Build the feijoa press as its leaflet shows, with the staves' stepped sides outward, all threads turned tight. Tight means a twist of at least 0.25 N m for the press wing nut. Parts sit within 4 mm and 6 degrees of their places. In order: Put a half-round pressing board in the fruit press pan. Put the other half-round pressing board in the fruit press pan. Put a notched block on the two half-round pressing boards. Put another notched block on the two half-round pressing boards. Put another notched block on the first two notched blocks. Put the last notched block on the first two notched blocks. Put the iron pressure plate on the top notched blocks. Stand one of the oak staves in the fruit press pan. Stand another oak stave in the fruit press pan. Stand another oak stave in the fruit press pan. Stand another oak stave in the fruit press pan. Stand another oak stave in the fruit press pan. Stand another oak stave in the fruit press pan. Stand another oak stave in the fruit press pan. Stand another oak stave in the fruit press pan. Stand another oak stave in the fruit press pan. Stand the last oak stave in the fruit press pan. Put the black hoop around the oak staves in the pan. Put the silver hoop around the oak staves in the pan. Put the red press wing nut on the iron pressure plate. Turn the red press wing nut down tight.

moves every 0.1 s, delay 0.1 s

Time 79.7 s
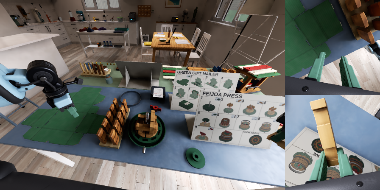C542 R637606299505600495426501432021e643543224 L418594321500600500565500424031e362540267

R440490509499474500500
R440491509499473500500
R440491508500474501500
R441491508500474501500
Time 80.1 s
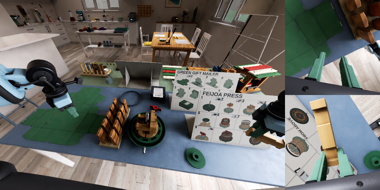C542 R615602302507600497453500412021e641541233 L418594321500600500565500424031e362540267

R441490508500474501500
R440490508499474500500e487490535
R440490508500475500500e483489538
R441490509500475500500e480488539
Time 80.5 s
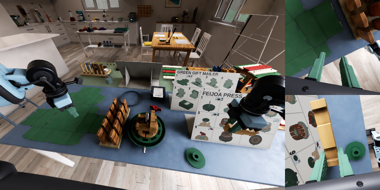C542 R586598306507600500495500400021e636537248 L418595321500600500565500424031e362540267

R441491508500474501500e476491540
R441490508500474501500e472489540
R441490508500474500500
R441490508500475500500
